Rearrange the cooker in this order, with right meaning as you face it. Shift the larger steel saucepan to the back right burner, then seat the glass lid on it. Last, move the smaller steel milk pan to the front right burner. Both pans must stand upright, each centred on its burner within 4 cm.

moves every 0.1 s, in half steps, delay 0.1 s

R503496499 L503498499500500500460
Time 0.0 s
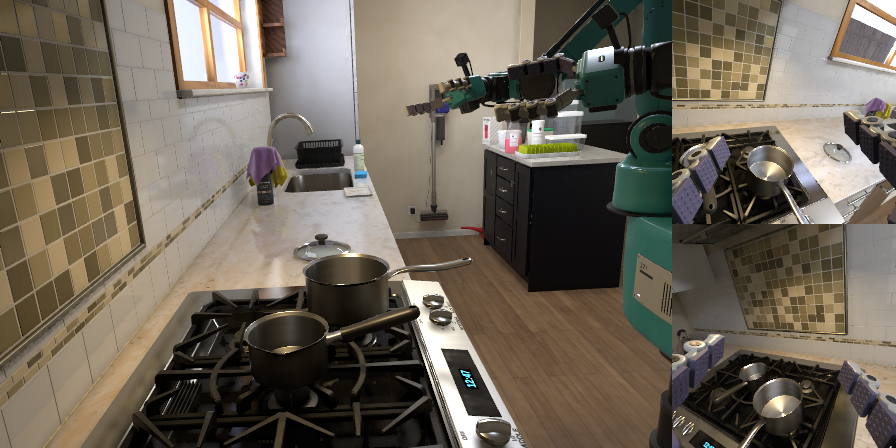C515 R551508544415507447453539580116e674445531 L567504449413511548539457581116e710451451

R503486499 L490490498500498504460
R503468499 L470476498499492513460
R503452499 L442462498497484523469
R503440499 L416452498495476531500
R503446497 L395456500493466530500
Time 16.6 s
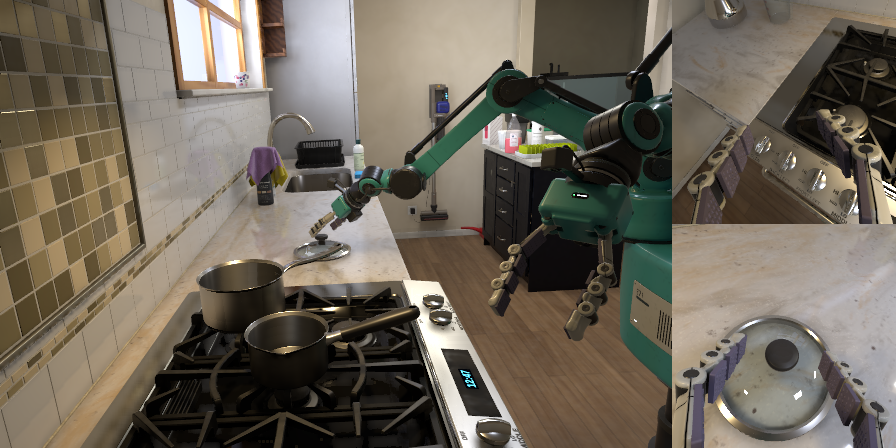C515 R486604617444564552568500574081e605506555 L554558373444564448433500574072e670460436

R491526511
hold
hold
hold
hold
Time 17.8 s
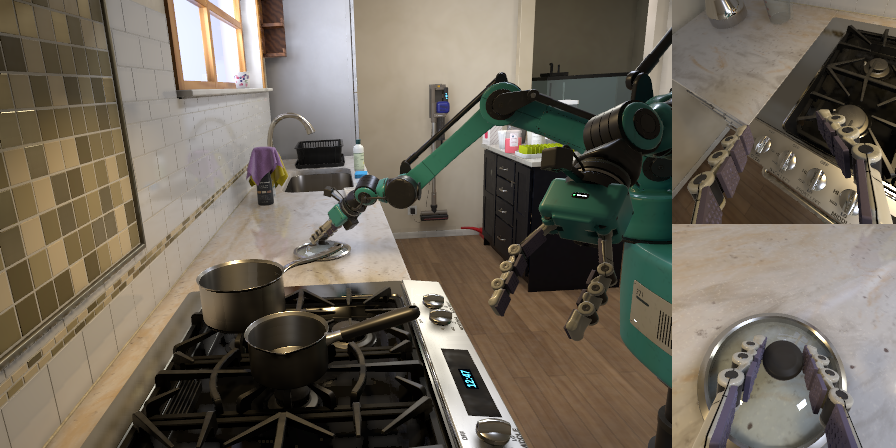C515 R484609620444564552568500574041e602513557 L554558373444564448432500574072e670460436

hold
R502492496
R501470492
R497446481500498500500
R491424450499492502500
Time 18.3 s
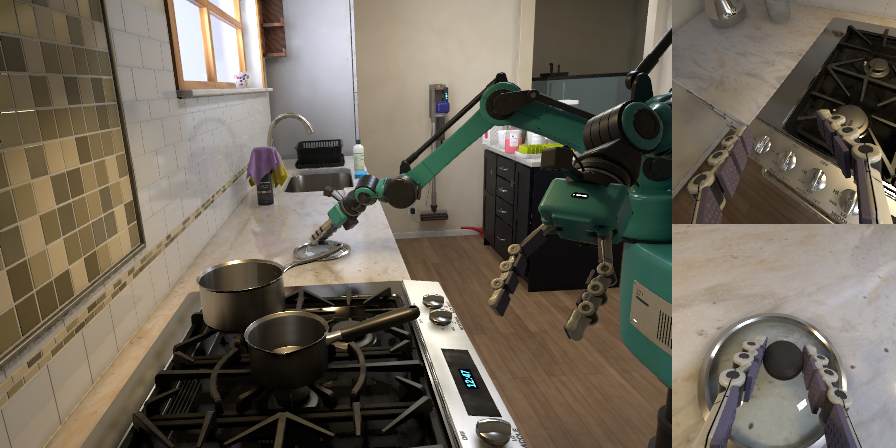C515 R484608619444565552568500574039e602512556 L554558373444564448432500574072e670460436

R482414418501488503500
R474414390501484503500
R469418377502484501500
R468420374500482500500
R471420373500482500500
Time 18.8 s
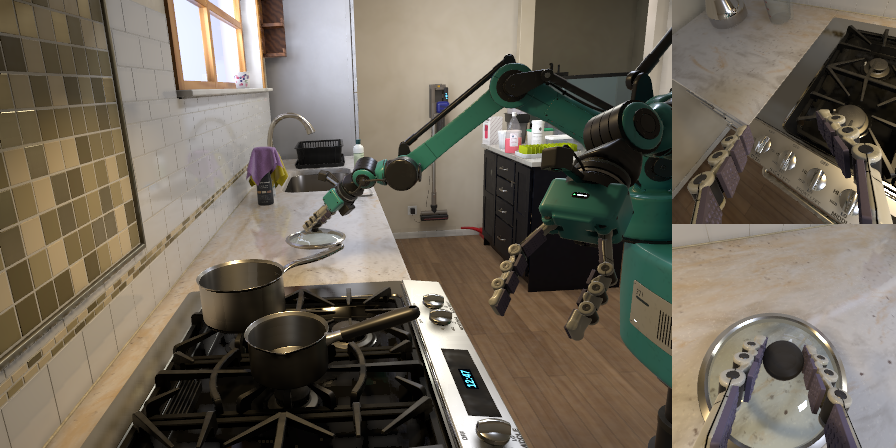C515 R480593604440564547562500579039e606501549 L554558373444564448432500574072e670460436

R471422373500480500500
R470424371499480502500
R468428370499480502500
R467434367499482502500
R467440365502482501500
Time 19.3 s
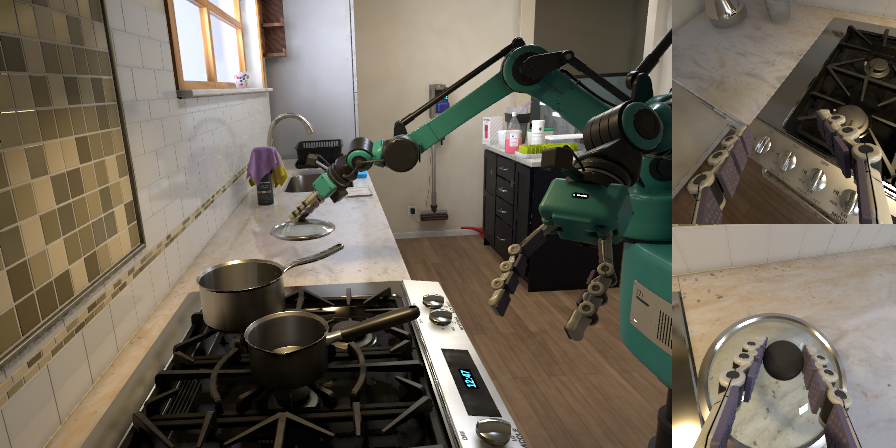C515 R473579578434565539551500586039e609493539 L554558373444564448432500574072e670460436

R466446363502480501500
R465452360502480501500
R466458358499480502500
R466464358499480502500
R466470358499482502500
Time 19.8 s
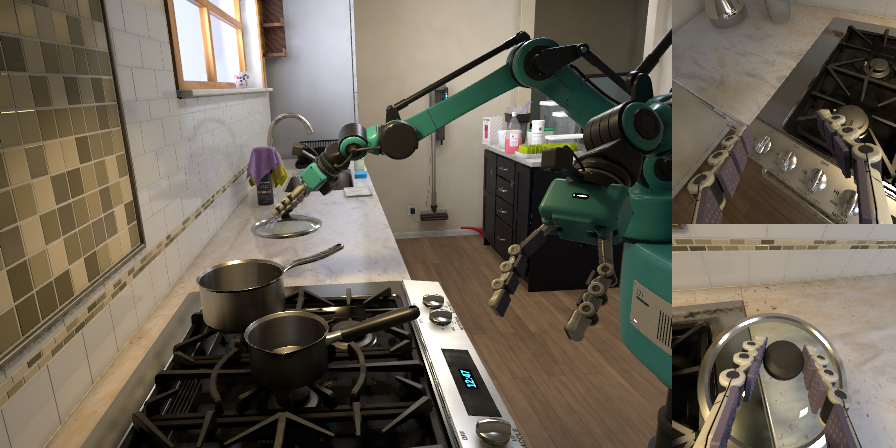C515 R465569551430565530539499592039e610492530 L554558373444564448432500574072e670460436

R464474358499482502500
R465480356500482500500
R465486356500482500500
R466490354499482502500
R465494356499482502500 L504496502
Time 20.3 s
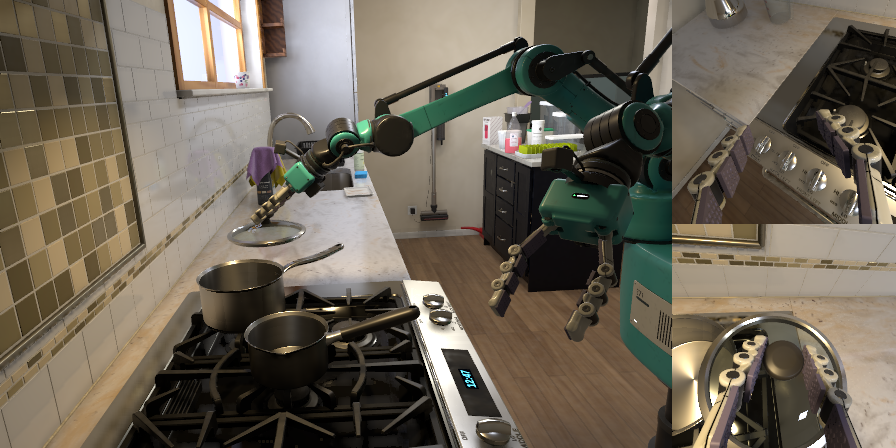C515 R458565522427565522528500596039e607496520 L554558373444564448432500574072e670460436

R466496358499482502500
R470496371499482502500
R475496388499484502500
R485496426
hold
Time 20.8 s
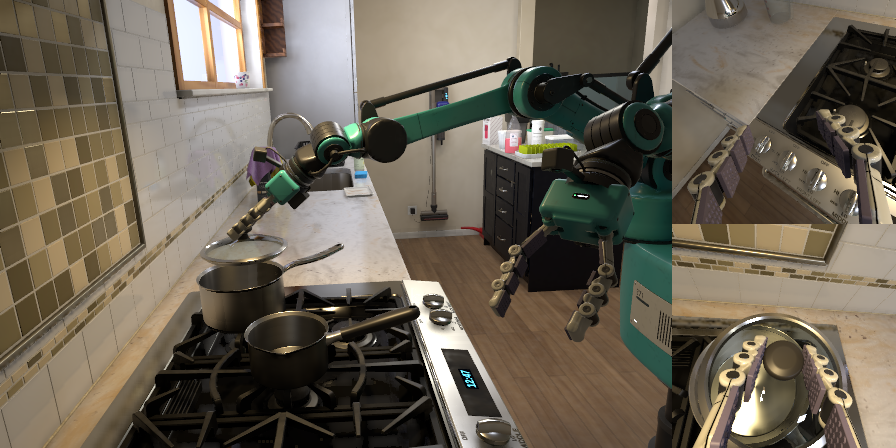C515 R450565494425564513516500599039e602507511 L554558373444564448432500574072e670460436

hold
hold
hold
hold
hold
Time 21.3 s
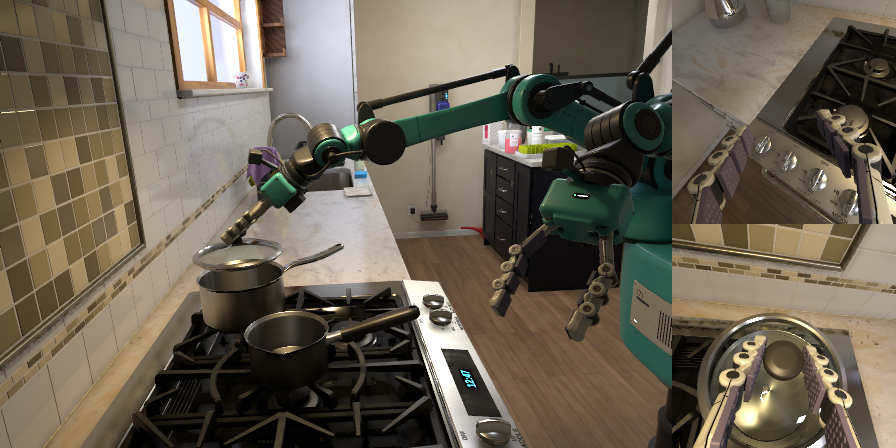C515 R449565489424564511514500599039e601509509 L554558373444564448432500574072e670460436

hold
hold
R503494503
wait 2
R502514505
R504530506
R504540506
R503538503
R503530503
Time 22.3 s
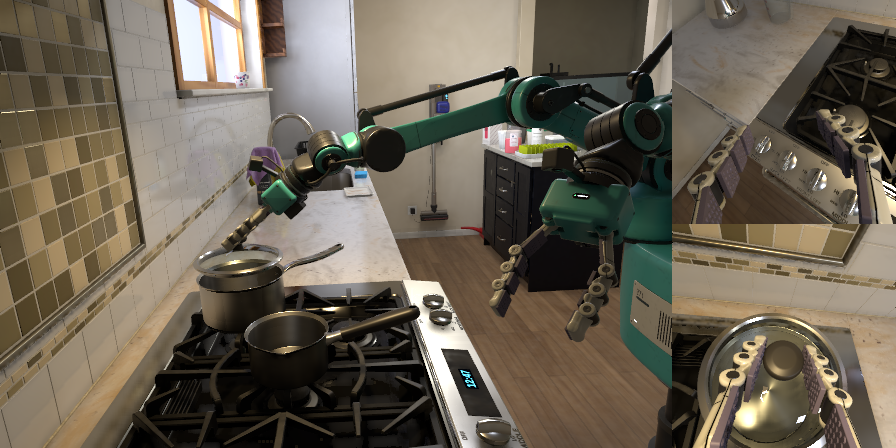C515 R449569490424564511514500599039e600510509 L554558373444564448432500574072e670460436

R504524502
R504520502
R504516502
R504510502
hold
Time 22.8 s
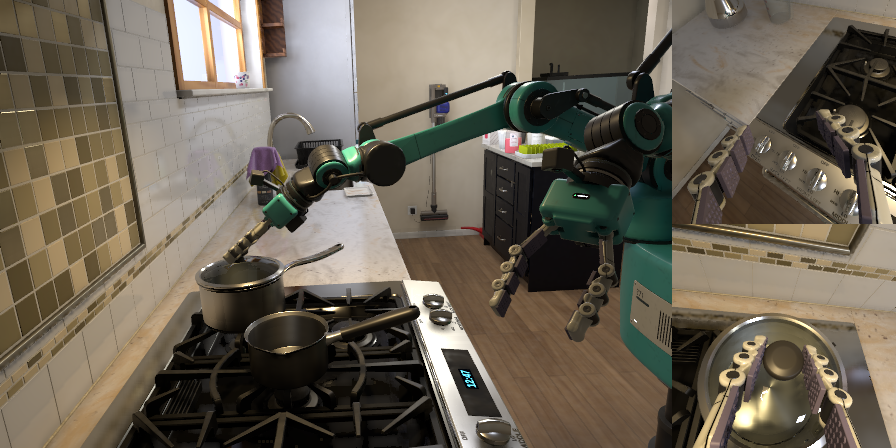C515 R449575490424564511514500599039e599513509 L554558373444564448432500574072e670460436

hold
hold
R503504503498500499533
hold
hold
hold
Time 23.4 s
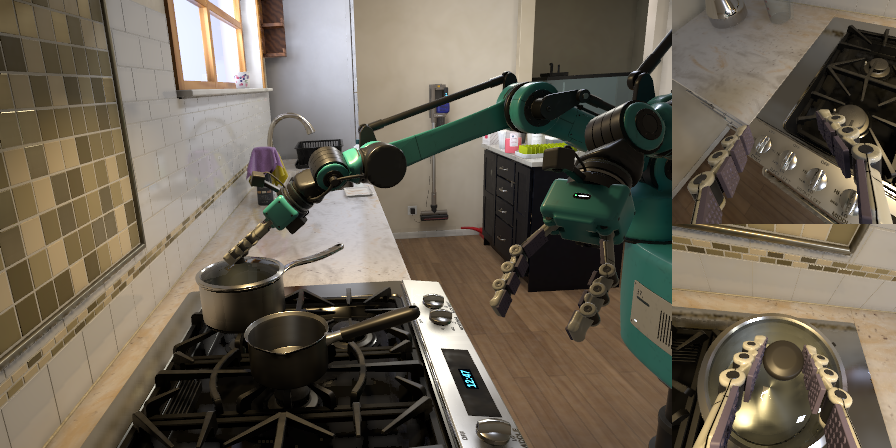C515 R449576490424564511514500599040e599513509 L554558373444564448432500574072e670460436

hold
hold
R506490501
R518474499
R534456493
